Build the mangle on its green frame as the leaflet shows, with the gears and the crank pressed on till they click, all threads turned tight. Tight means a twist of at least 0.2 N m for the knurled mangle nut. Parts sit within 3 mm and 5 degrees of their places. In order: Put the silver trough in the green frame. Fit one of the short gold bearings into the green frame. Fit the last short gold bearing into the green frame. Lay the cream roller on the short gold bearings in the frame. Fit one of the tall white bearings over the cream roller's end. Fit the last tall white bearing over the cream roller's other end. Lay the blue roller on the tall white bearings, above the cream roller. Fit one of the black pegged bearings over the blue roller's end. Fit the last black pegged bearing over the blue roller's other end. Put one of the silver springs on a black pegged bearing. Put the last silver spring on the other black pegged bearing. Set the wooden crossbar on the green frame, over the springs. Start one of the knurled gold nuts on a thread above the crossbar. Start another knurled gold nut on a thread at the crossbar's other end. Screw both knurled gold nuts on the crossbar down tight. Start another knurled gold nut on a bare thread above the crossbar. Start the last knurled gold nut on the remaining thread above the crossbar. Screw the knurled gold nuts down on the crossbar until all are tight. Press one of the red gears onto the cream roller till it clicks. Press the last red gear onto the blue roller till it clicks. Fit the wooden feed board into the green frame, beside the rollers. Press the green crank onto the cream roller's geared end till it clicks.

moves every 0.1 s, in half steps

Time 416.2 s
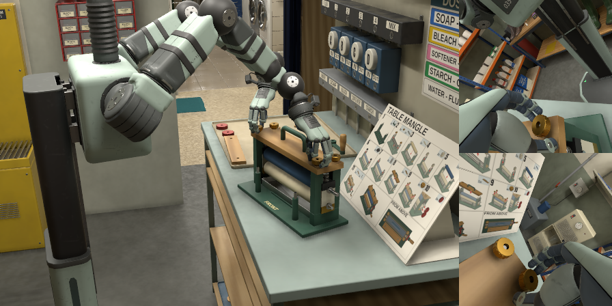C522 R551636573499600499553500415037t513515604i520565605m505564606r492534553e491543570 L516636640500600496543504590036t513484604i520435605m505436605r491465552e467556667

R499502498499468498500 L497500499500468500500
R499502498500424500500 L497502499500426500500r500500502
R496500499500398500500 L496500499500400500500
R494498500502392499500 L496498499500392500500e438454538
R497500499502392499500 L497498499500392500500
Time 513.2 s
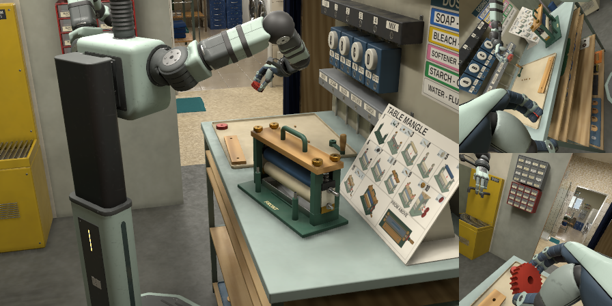C522 R522624718440579512485475596037t513514604i520564605m505564605r492536547e531562631 L406615772501600500410501544037t513486604i520436605m505436605r491466555e369523736

R536458449497524524500
R533464456496520520500
R523472468497514516500
R514482479499510509500
R503492491499504504500
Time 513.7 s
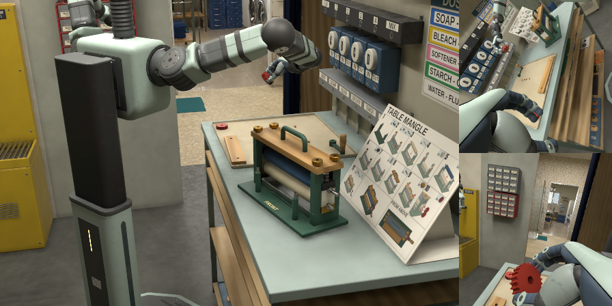C522 R530615709431569520505477597037t513514604i520563605m505564605r492536547e530564616 L406615772501600500410501544037t513486604i520436605m505436605r491466555e369523736

hold
hold
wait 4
R497500499
hold
hold
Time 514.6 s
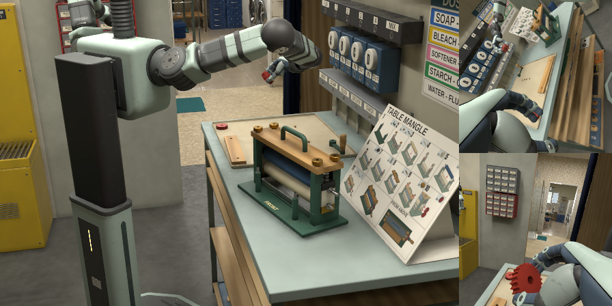C522 R530615709430569520506477597037t513514604i520563605m505564605r492536547e530564616 L406615772501600500410501544037t513486604i520436605m505436605r491466555e369523736

B498497497
B493489487
B486477474
B479465461
B473456451
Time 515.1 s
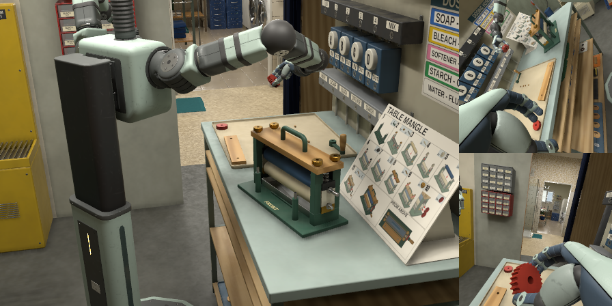C522 R536615692432569525512478597037t513514604i520563605m505564605r492536547e530564598 L416615764502600499413502550037t513486604i520436605m505436605r491466555e377523729

B468450444
B466448442
B468450443
B471455448
B475462456
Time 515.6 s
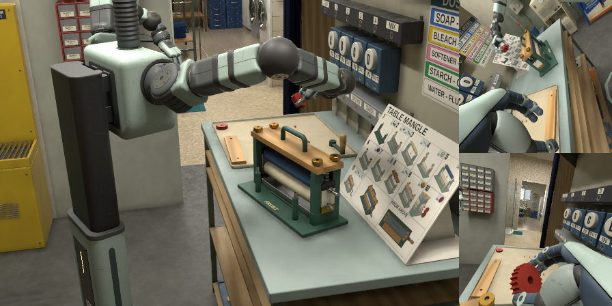C522 R549615633438569539532477592037t513514604i520563605m505564605r492536547e523564544 L447614728501600500426501567037t513486604i520436605m505436605r491466555e401523704

B482471467
B490482480
hold
hold
hold
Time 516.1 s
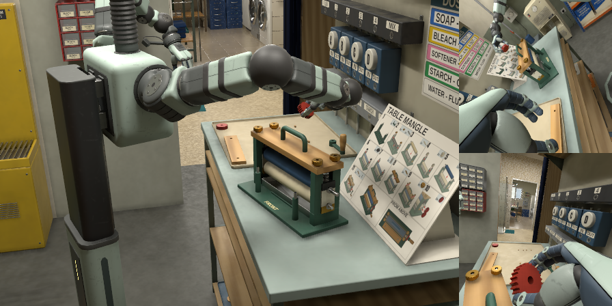C522 R550615615441569543538477590037t513514604i520563605m505564605r492536547e519564528 L455615717501600500430501572037t513486604i520436605m505436605r491466555e408524695

hold
hold
hold
hold
hold
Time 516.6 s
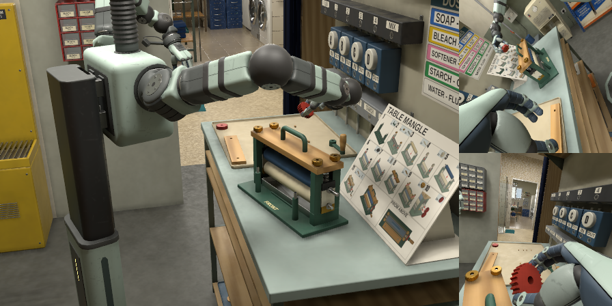C522 R550615615441569543538477590037t513514604i520563605m505564605r492536547e519564528 L455615716501600500430501572037t513486604i520436605m505436605r491466555e408523695

hold
Rm500483495r500501500
R499500490501502502500
R506504471499506509500
R514506450499510517500
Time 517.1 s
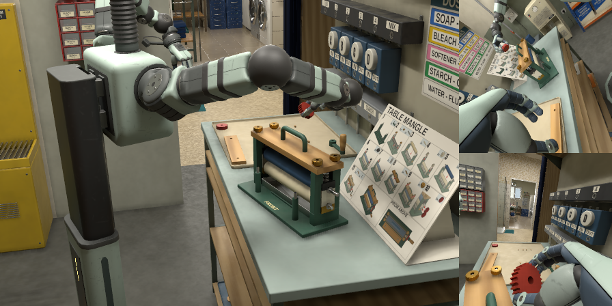C522 R550615613440567543540479589037t512514604i520564605m505564605r492536547e518565526 L455615717501600500430501572037t513486604i520436605m505436605r491466555e407523695

R521508426499516523500
R525510411496520528500
R525512406497520532500
R525512406497520532500
R525512406497520532500
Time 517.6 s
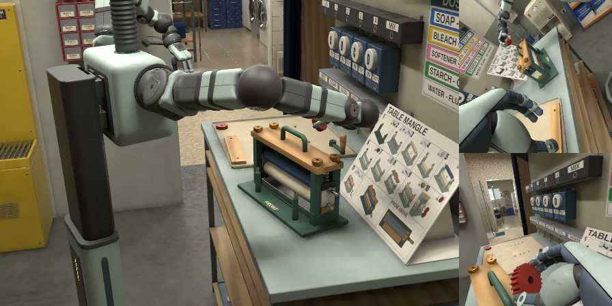C522 R557617591433551553559494581037t512514604i520564605m505564606r492537547e512573516 L455615717501600500430501572037t513486604i520436605m505436605r491466555e407523695

R525512406497520530500
R525514406497520530500
R523516411497518532500
R519526421497518532500
R517536432497520530500
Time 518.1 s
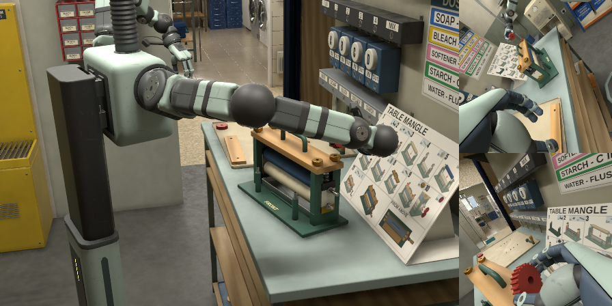C522 R564621567431532565571515568037t512514604i520564605m505564606r492537547e509580511 L455615717501600500430501572037t513486604i520436605m505436605r491466555e408523695

R513548448495520531500
R507556462496518528500
R504554478499514523500
R501546489499512517500
R500544494498512515500
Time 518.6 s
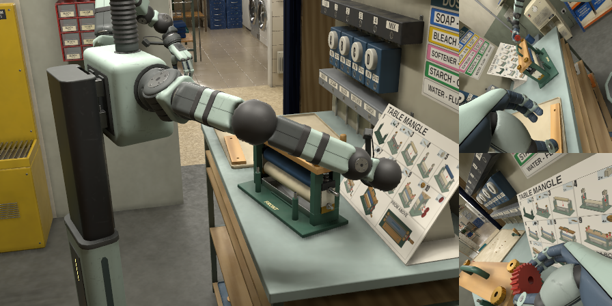C522 R567632559435519574575533557037t512515604i520564605m505564606r492537547e509588511 L455615717501600500430501572037t513486604i520436605m505436605r491466555e408523695

R498542494498510515500
R496546495498510515500
R497546499498510515500
R497546499498510515500
R497546499498510513500
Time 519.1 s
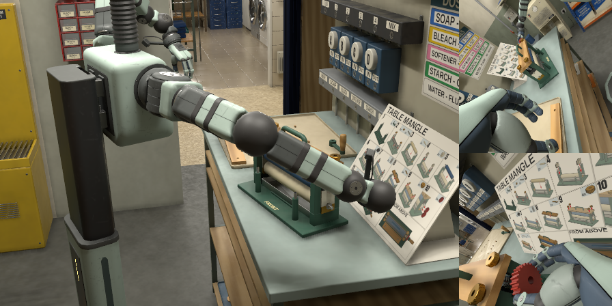C522 R567645558441511580574546549037t512515604i520564605m505564606r492537547e510595512 L455615717501600500430501572037t513486604i520436605m505436605r491466555e408523695

R496556499499512517500t505534488m500482494
R496568499498514521500
R496574499497514524500
R494572502498516521500
R490564509498514520500
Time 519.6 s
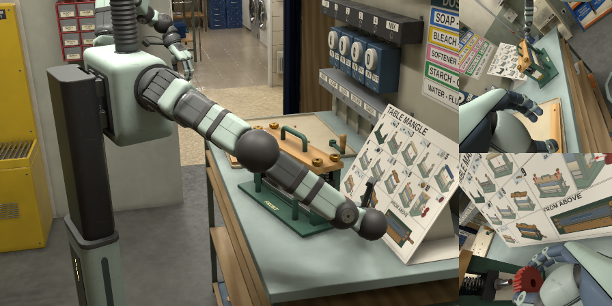C522 R567660558449503586570559540035t513515604i520561605m505564606r492537547e511606515 L455615717501600500430501572037t513486604i520436605m505436605r491466555e408523695

R485540519498508513500
R483516526
R482506524500502500500
R488502521
R493500511500500500500
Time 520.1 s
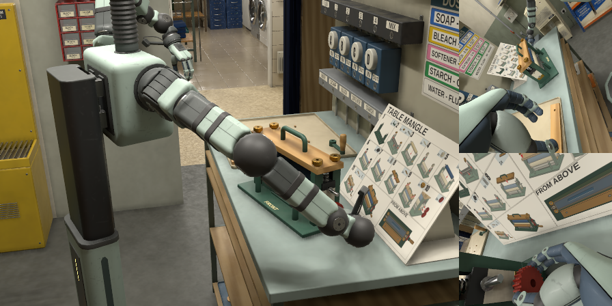C522 R564667564454500589568564536035t513515604i520561605m505564606r492537547e510607514 L455615717501600500430501572037t513486604i520436605m505436605r491466555e408523695

hold
hold
R501500502498500501500
R502500506496498499500
R500502508
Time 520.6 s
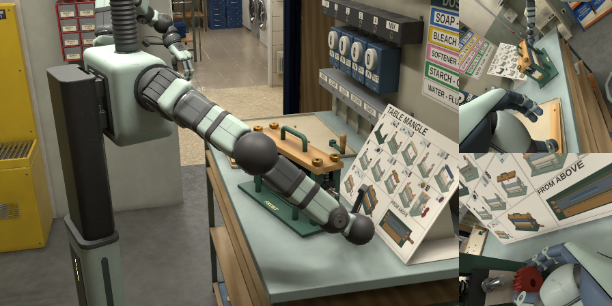C522 R564667565453501588567565535035t513515604i520561605m505564606r492537547e510606515 L455615717501600500430501572037t513486604i520436605m505436605r491466555e408523695

R499502509
R495502510
R493500511
R492500513
R492500513
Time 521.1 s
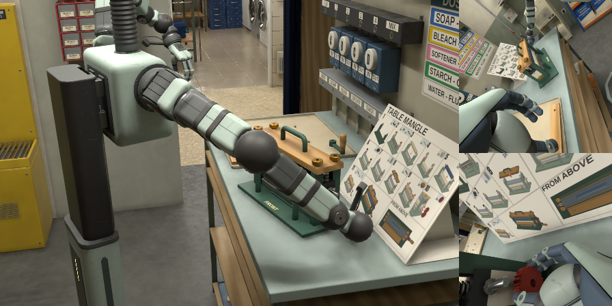C522 R563667567453501588567565535035t513515604i520561605m505564606r492537547e510605515 L455615717501600500430501572037t513486604i520436605m505436605r491466555e408523695

R492500509
R497500503
R498500501
hold
R496500501t503537486i498482495m500480493
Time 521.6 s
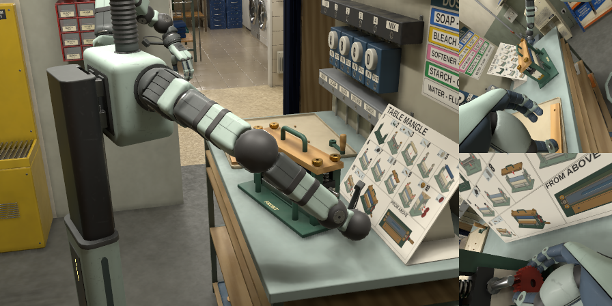C522 R563667569453501588567565535035t513515604i520561605m505564606r492537547e510605514 L455615717501600500430501572037t513486604i520436605m505436605r491466555e408523695

R494500508t504539484i497481494m500479492
R490500514t504540483m500478492
R487500519
R486500523
R484500528500498500500
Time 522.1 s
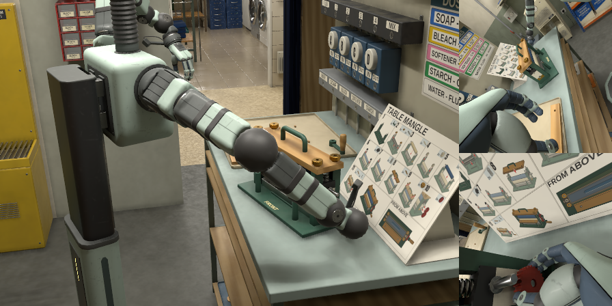C522 R562667570454502589568565534035t513515604i519561605m505564605r492537547e510603513 L455615716501600500430501572037t513486604i520436605m505436605r491466555e408523695

R482500531
R482502529
hold
R485500519
R491500511
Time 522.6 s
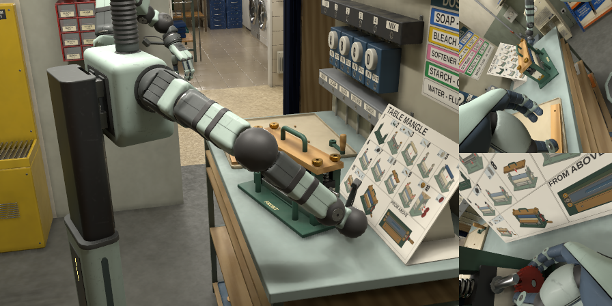C522 R562667570454503589569565534035t513515604i519561604m505564605r492537547e510603513 L455615716501600500430501572037t513486604i520436605m505436605r491466555e408524695

R495500504
R499500498
R501502496
R501502491
R505500488
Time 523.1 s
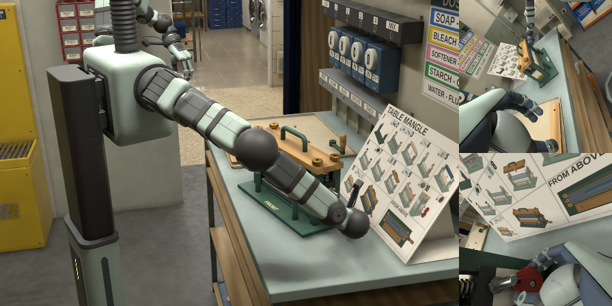C522 R562667570452502588568565535035t513515604i519561605m505564605r492537547e510604514 L454615717501600500430501571037t513486604i520436605m505436605r491466555e407523695

R506500486
hold
hold
R497500503
R491500511
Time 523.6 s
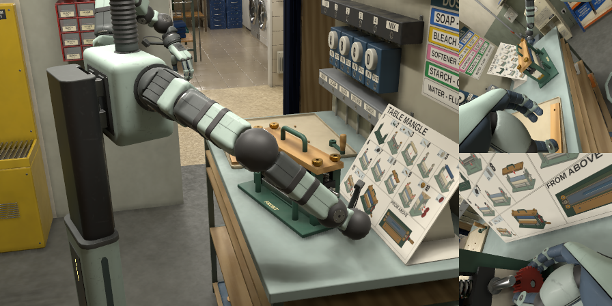C522 R562667569453502588568565535035t513515604i519561605m505564605r492537547e510604514 L454615717501600500430501572037t513486604i520436605m505436605r491466555e408523695

R491502511
hold
hold
Rt503532490i499486497m499484495
Rt501511498i500495499m500494498
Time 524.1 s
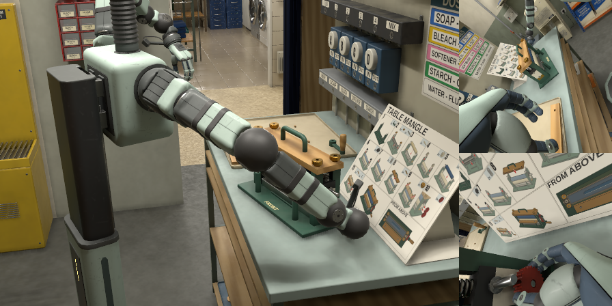C522 R562667569453502588568565534035t513515604i519561605m505564605r492537547e510604514 L455615716501600500430501572037t513486604i520436605m505436605r491466555e408523695

Rt500499500i500501500m501500500
Rm501501500
Ri499501500
Rt500500499m500501500
Rt500498500i500503500m500503500
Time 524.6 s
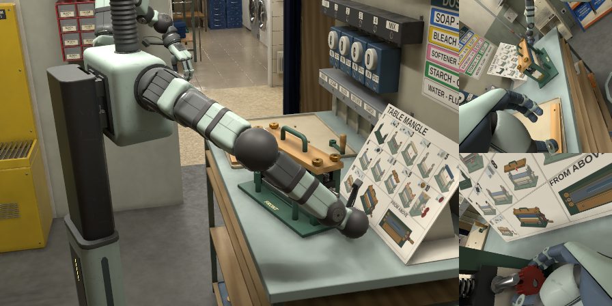C522 R562667570453502588568565535040t513512604i519563605m506566605r492537547e510604514 L454615717501600500430501572037t513486604i520436605m505436605r491466555e407523695

Rt500494500i500508500m500507500r500499502
Rt500491500i501512500m500509500r500498505
Rt500494500r500498505
Ri501504500m500503499r500498505
Rt500500501m500499500r500499504
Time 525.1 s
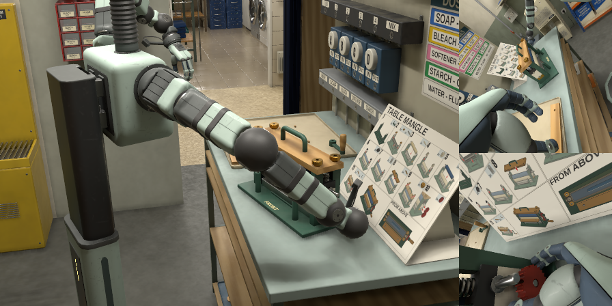C522 R562667570453502588568565535058t513504604i519574605m506575605r492534552e510604514 L455615717501600500430501572037t513486604i520436605m505436605r491466555e408523695

R499500498t500501500
R505500488t500501500r500500502
R511500476
R515498466
R518490463
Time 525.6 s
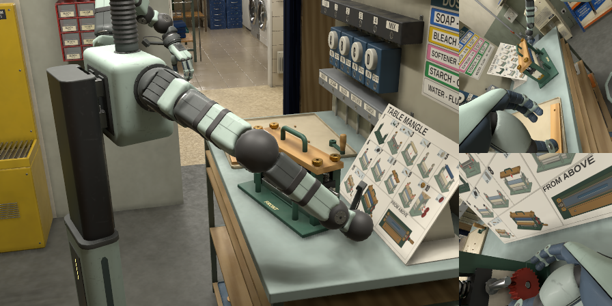C522 R564667566453502588568565535056t513505604i520574605m506573605r492534555e511605515 L455615717501600500430501572037t513486604i520436605m505436605r491466555e408523695

R516470464
R513450469497498497500
R507442483493496490500
R497442497489494485500
R491444505486492483500
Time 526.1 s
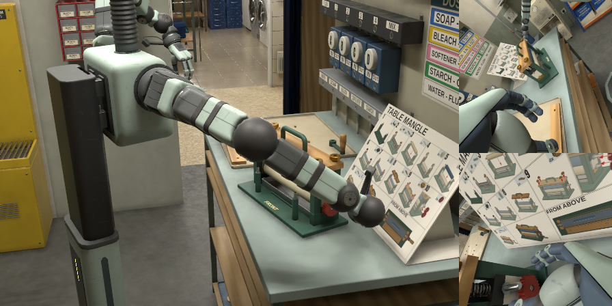C522 R567655560451509587571562534056t513505604i520574605m506573605r492534555e509596511 L455615717501600500430501572037t513486604i520436605m505436605r491466555e408523695

R488436508483490480500
R485426513480486477500
R480422517480484475500
R479422519480486475500
R475426520480486475500
